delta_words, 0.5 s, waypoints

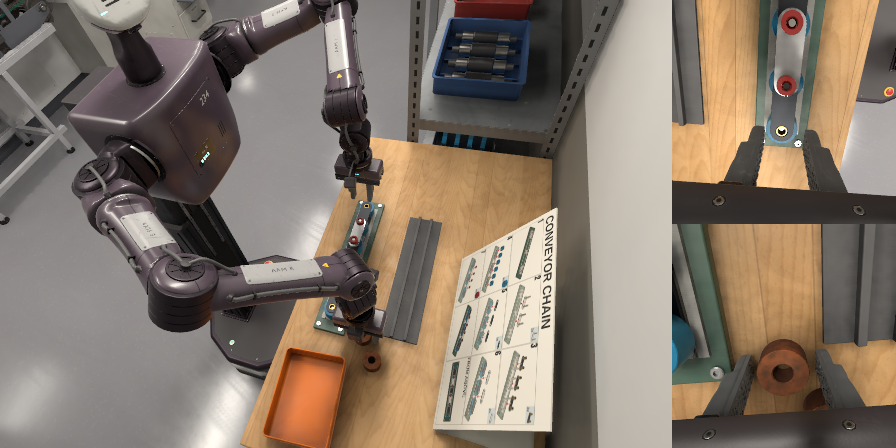R -49 927 352, 0 100 0, 95 0 -30, 54. L -31 812 685, 0 100 0, -95 0 31, 34. Base. Camera 944, -10 80 59, 99 12 0

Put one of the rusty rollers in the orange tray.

R right 0 tipaway 0 close 22 L right 0 tipaway 0 B500500500
